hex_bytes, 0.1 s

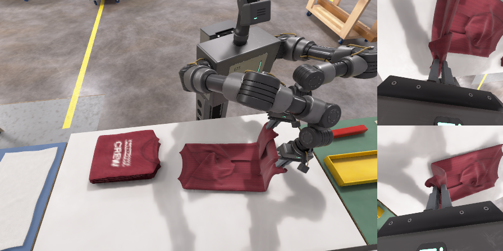R 358 736 362, -21 98 1, -98 -21 4, 8. L 367 737 557, -21 98 1, -98 -21 4, 8. Base. Camera 956, -2 79 62, 100 3 0

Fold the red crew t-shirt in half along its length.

7E27AD7EE8018097D8F5F7DE7C77F67FF8097D9F3F8008007DB
